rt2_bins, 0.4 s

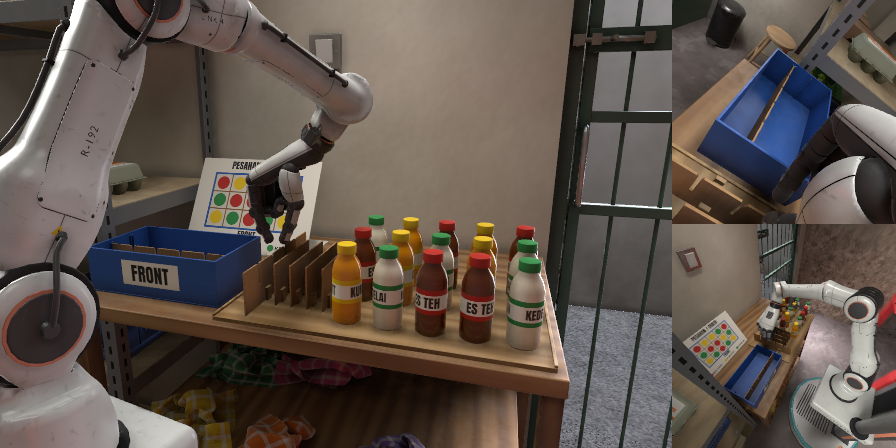R 574 38 119, 1 1 -100, -12 99 1, 2, tips 21 50 176, 22 83 179, 9 62 105, -14 57 94, -30 56 84. Camera -200 -496 379, 86 45 -25, 46 -89 0

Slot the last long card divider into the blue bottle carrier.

0 129 125 127 128 128 134 252 128 128 128 128 128 128 128 128 128 128 128 128 128 128 128
